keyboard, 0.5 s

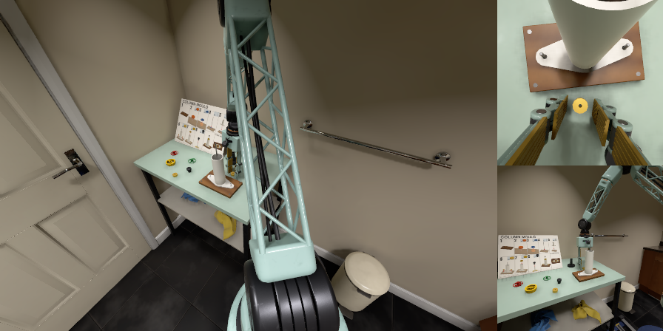R -87 710 814, -8 99 -8, -70 0 71, 48. Camera 740, 0 63 77, 100 0 0

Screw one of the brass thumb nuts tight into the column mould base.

> f1 x48
